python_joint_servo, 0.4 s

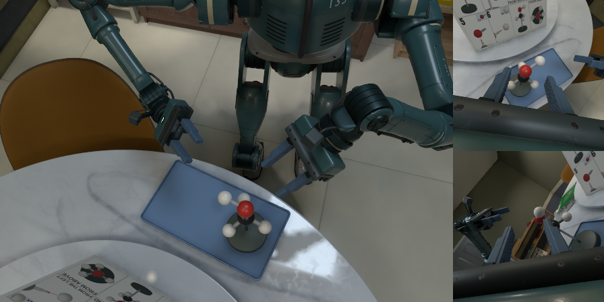R joints 42 91 -80 130 -106 -38 39, 414 -234 222, 76 63 16, 52 -44 -73, 48. L joints 72 18 -46 101 -111 82 8, 506 -42 315, 35 -65 -67, -88 -48 0, 56. Torso joints 333. Base. Camera 787 -62 967, -45 -11 -89, -12 99 -6
right.servo_j([0.739, 1.583, -1.401, 2.266, -1.855, -0.672, 0.680])
right.gripper.move(0.048)
left.servo_j([1.254, 0.309, -0.808, 1.762, -1.938, 1.433, 0.134])
left.gripper.move(0.056)
torso.move(0.333)
base.move(0.000, 0.000, 0.000)

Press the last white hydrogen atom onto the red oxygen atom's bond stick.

finish()
